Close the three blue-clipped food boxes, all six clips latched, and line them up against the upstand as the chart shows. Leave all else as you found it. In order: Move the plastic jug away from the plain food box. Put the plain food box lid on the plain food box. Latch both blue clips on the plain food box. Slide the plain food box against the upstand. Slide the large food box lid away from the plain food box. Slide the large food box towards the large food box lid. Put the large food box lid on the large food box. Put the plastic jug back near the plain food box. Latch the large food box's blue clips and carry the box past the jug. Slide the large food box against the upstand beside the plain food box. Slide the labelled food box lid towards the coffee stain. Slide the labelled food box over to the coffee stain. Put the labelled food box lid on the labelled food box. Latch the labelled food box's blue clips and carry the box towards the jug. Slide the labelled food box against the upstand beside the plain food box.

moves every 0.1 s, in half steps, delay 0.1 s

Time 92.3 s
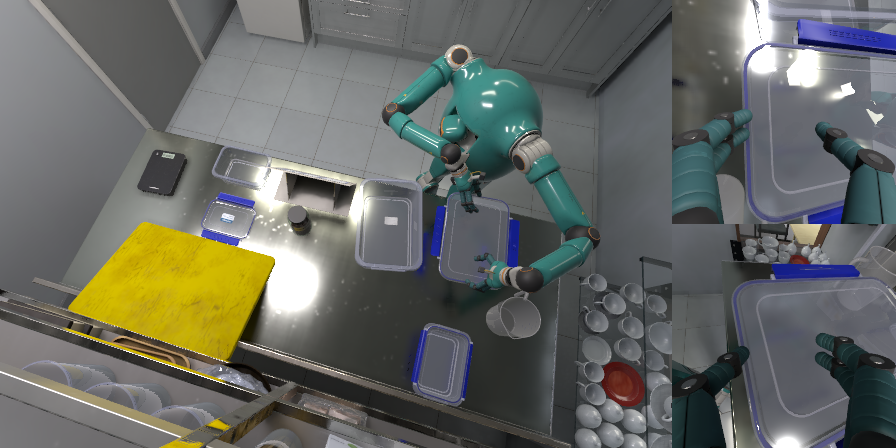C569 R622798387554567449453474416073t500453645i512543647m488543647e548777478 L610796319467589532532479592071t500544646i512458646m488453647e690765335

R394492524t500514500 L407492533502494501500m500520498
R386502526498498499500 L402502534503496499500m500520498
R386492526497496501500t500514499 L399492535502496501500m500521498
R383498527497496501500t500514499 L397498538502494501500m500522498
R383498527497496501500 L396498540
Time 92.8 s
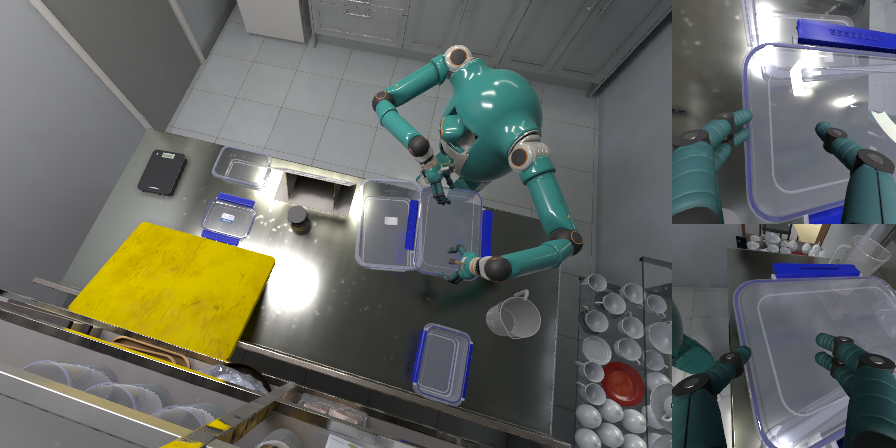C569 R594796395557567452457474413072t500454646i512543647m488543647e540780494 L584795327466589530528479594071t500544646i512458646m488454647e668767331

R384498525497496501500t500514499 L397498538502496501500m500523497
R386498526498496499500 L399498539502494501500
R386498526498496499500t500515499 L399498539502494501500m500524497
R386498526499498502500t500515498 L399498539502496501500m500525497
R391500525499498502500 L403502539502496501500
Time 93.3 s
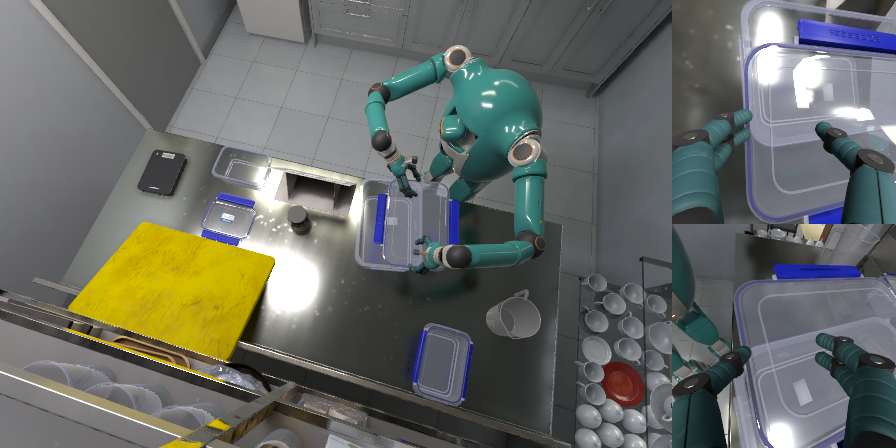C569 R562796404560567455462474411071t500454646i512543647m488543647e538779501 L557794335464589529523479595071t500544646i512458646m488454647e642772334

R403504521497498501500t500515498 L414506537502496501500
R430508511t500515498 L438510528m500525496
R463510503497500501500 L465510519m500526496
R486508496t500516499 L484508514502500501500
R497502493 Lm500527496
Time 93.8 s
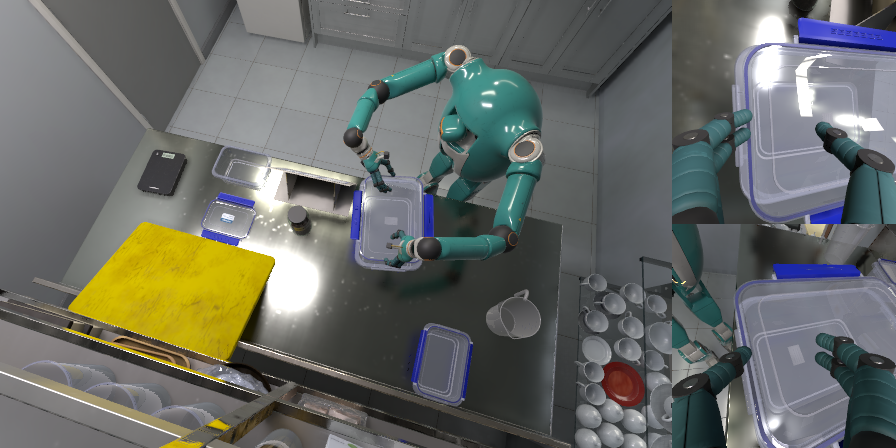C569 R544799410561567457465474410071t500455645i512543647m488543647e537777501 L540797340463589527520479596071t500544646i512458646m488455647e629772339

hold
Lm500527496
Lm500527496
Rt500517498
R499500490 L496500507m500527495
R497502486 L495502501m500528495
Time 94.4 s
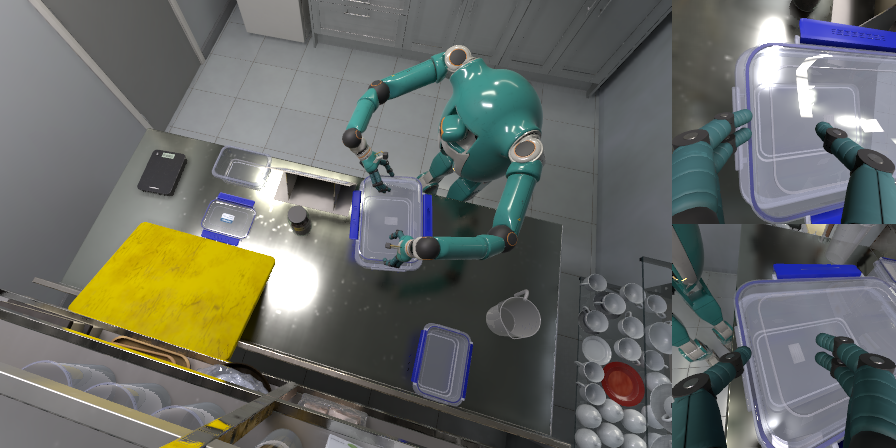C569 R543799410561567457465474410071t500455645i512543647m488543647e538777501 L540797339463589527520479596070t500544646i512458646m488456647e629772339

R497506486 L495508501
R497510486 L495512501
R497514489t500517499 L497516505
R501516491 L498518508
R501518491 L498518511
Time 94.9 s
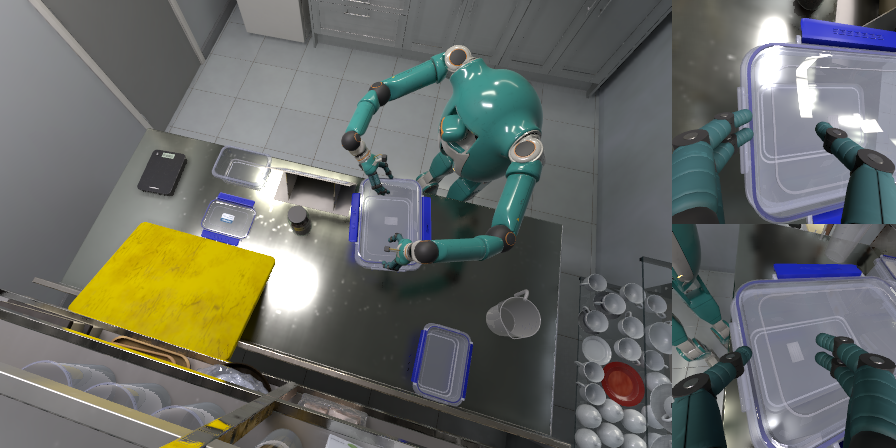C569 R543802408561567457465474410070t500456645i512543647m488543647e538779499 L539800337463589527520479596069t500544646i512458646m488458647e629774339

R501518491e501504503 L498518511
R500516493t500517498 L498516511
R500516493 L498516511m500525496
L497516512
hold
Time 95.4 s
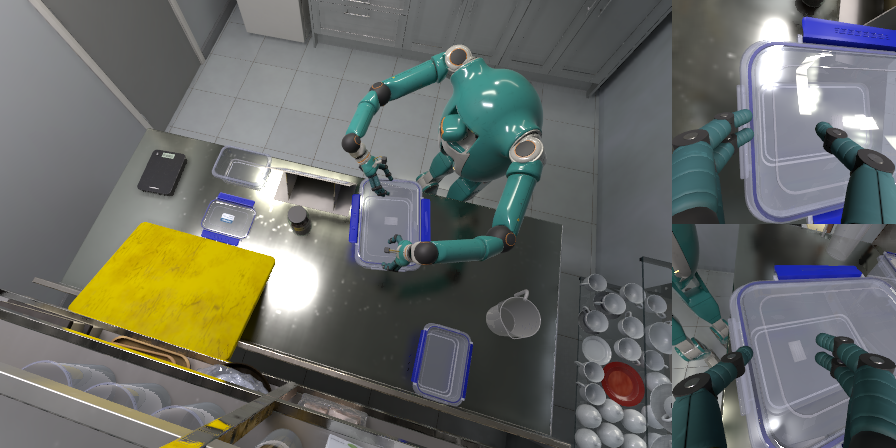C569 R543805408561567458465475410069t500457645i512543647m488543647e538779500 L539803337462589526520481596069t500544646i512458646m488459646e630775339

R497512489t500515499
Lm500524497
Rt500514499 Lm500523497
R497510489 L500510512
R500506488 L500508512
R508504491495504504500 L504504512m500522497
